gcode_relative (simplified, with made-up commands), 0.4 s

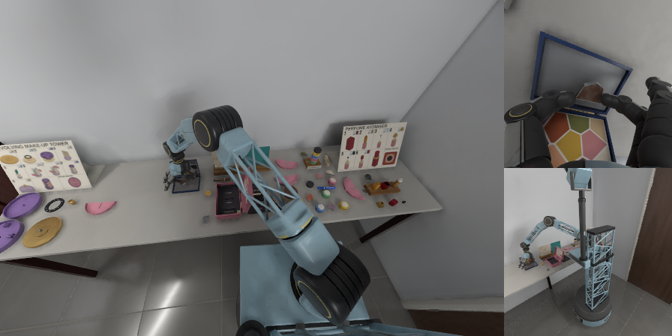R 644 600 832, -5 13 -99, -37 92 14, 40, tips 0 -32 158, 30 106 170, 0 31 160, -30 106 170. Base. Camera 16 200 1703, 63 -3 -78, -5 -100 0

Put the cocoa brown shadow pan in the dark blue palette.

G91 G1 X2.2 Y-0.5 Z-8.6 A1.0 B-0.1 C0.0 S25.6
